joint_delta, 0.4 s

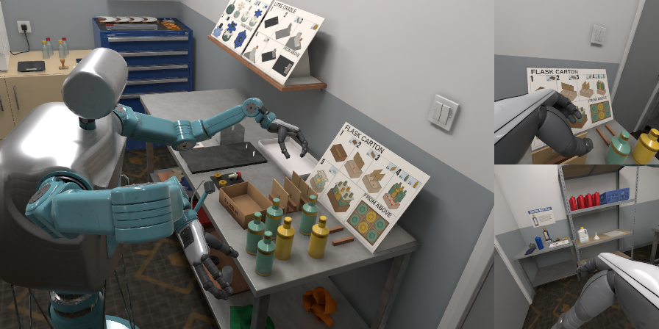R joints 138 41 -129 144 65 -113 -147, 456 -308 221, 77 -15 -61, -19 -98 0, 96, tips 15 -12 123, 21 106 124, 4 106 125. L joints 65 33 -18 77 62 -65 40, 704 257 218, 21 -72 -66, -97 -24 -5, 41, tips 15 -18 125, 21 -73 126, 4 -74 125. Torso joints 232. Base. Camera 387 -973 872, 11 86 -49, 99 -8 8

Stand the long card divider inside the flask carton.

R500500500500500500500500 L546436475255475594377496t500498500i500500499m500501500 B500500500
